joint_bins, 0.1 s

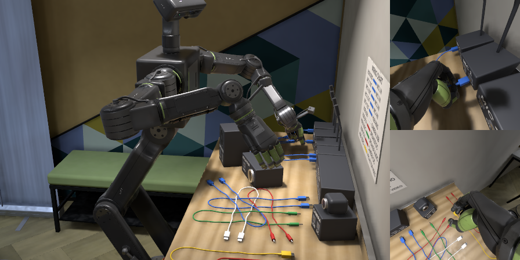R joints 93 96 -82 126 -108 71 -82, 417 -393 290, 29 46 -84, 60 -77 -22, 19, tips 15 30 125, 21 64 125, 4 64 125, -12 65 122, -27 67 109. L joints 77 46 -114 91 -141 82 -13, 528 377 29, 42 5 -91, 8 -100 -2, 0, tips 16 -38 103, 20 -49 106, 7 -44 69, -10 -40 61, -21 -40 56. Torso joints 459. Base. Camera 443 -1562 794, -20 92 -35, 98 21 0

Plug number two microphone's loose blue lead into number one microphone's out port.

128 128 128 128 128 128 128 53 128 128 128 128 128 128 128 128 128 128 128 128 128 128 128 128 128 128 128 128 128 128 0 128 130 130 128 126 130 128 128 127 128 128 127 128 128 127 128 128 128 128
